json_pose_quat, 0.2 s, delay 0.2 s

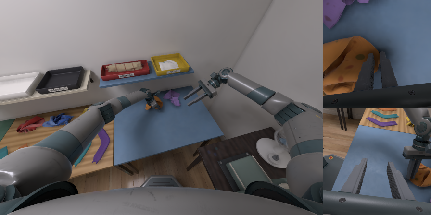R 596 -169 285, -25 78 -57, 96 29 -1, 46. L 749 21 17, 19 -38 -91, -90 -45 0, 13. Base. Head 0 52. Camera 132 -2 808, 62 0 -79, 0 -100 0
{"right": {"position": [0.596, -0.169, 0.285], "rotation": [0.375, -0.528, -0.712, -0.272], "gripper": 0.046}, "left": {"position": [0.749, 0.021, 0.017], "rotation": [0.114, 0.830, -0.514, 0.185], "gripper": 0.013}, "base": [0.000, 0.000, 0.000], "head": [-0.001, 0.902]}

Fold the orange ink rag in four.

{"left": {"position": [0.747, 0.020, 0.016], "rotation": [0.114, 0.830, -0.514, 0.184], "gripper": 0.000}, "head": [-0.001, 0.901]}
